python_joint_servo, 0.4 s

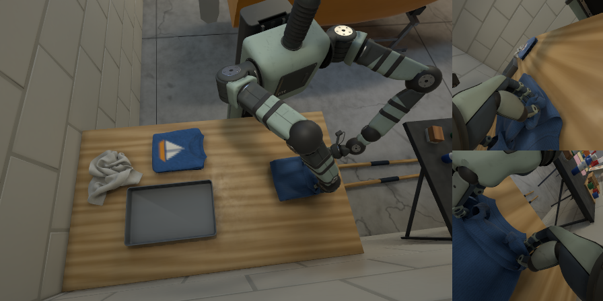R joints 112 -9 24 85 1 -15 -57, 485 22 41, -8 -25 -97, 29 92 -26, 12, tips 13 28 104, 18 52 105, 3 52 105, -11 51 102. L joints 101 32 34 108 -4 -28 -121, 353 52 41, -9 -26 -96, 33 90 -27, 13, tips 13 -27 104, 18 -53 105, 3 -53 105, -10 -51 102. Torso joints 754. Base. Camera 465 -449 982, -30 18 -94, 44 90 3
right.servo_j([1.960, -0.161, 0.426, 1.491, 0.021, -0.263, -0.994])
right.gripper.move(0.012)
right.move_thumb(0.013, 0.028, 0.104)
right.move_index(0.018, 0.052, 0.105)
right.move_middle(0.003, 0.052, 0.105)
right.move_ring(-0.011, 0.051, 0.102)
left.servo_j([1.760, 0.550, 0.592, 1.877, -0.074, -0.487, -2.115])
left.gripper.move(0.013)
left.move_thumb(0.013, -0.027, 0.104)
left.move_index(0.018, -0.053, 0.105)
left.move_middle(0.003, -0.053, 0.105)
left.move_ring(-0.010, -0.051, 0.102)
torso.move(0.754)
base.move(0.000, 0.000, 0.000)

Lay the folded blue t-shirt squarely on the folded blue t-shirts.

right.servo_j([1.948, -0.132, 0.433, 1.507, -0.019, -0.216, -1.015])
right.gripper.move(0.021)
right.move_thumb(0.012, 0.023, 0.104)
right.move_index(0.018, 0.055, 0.105)
right.move_middle(0.004, 0.057, 0.105)
right.move_ring(-0.011, 0.056, 0.102)
left.servo_j([1.801, 0.530, 0.577, 1.902, -0.036, -0.445, -2.103])
left.gripper.move(0.023)
left.move_thumb(0.013, -0.022, 0.104)
left.move_index(0.018, -0.056, 0.105)
left.move_middle(0.003, -0.056, 0.105)
left.move_ring(-0.010, -0.056, 0.102)
